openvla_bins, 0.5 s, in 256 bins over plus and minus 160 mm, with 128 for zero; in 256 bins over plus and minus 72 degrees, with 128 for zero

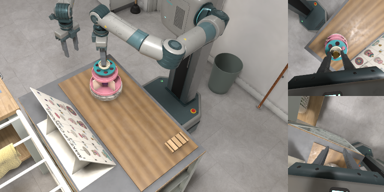R -402 -248 1474, -6 61 79, 59 -61 52, 60. L -198 -181 1315, -6 61 79, 4 79 -61, 40. Base. Camera 1175, 6 -61 -79

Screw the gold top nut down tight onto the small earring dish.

128 128 128 128 128 128 120 128 128 128 134 64 45 79 128 128 128
